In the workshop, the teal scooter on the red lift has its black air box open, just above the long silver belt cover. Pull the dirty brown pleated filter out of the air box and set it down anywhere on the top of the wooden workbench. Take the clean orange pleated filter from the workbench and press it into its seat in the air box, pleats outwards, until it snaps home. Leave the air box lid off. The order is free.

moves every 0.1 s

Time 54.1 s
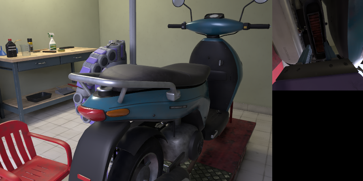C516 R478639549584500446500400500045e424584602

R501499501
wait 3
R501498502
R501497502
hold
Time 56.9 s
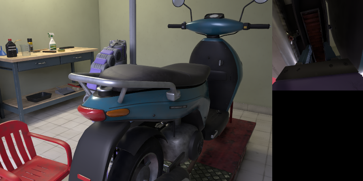C516 R496639539584499446499400500045e439584595

R505500498
R504499498500501500508
R502499499
hold
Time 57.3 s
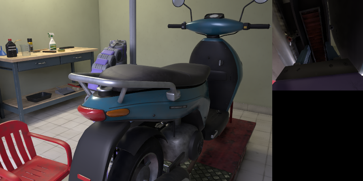C516 R497639538584499445499400500053e441585594

R500499501
hold
R502499500
R504499499
R505499498
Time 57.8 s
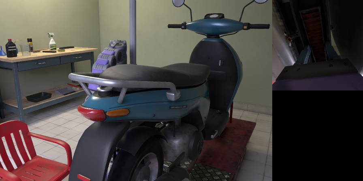C516 R498639537584499445499400500053e442585594

R505498498
R505498497
R506499497
R505499498
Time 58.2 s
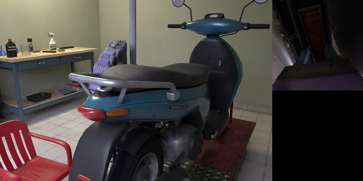C516 R500639536584499445499400500052e444585593

R504498499
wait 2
R500499501
hold
R500499501500500500460
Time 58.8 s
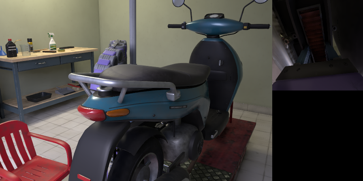C516 R501639535584499445499400500053e445585593

R500499501500500500460
R500498501500500500460
R500499501500500500490
R499499502500500500490
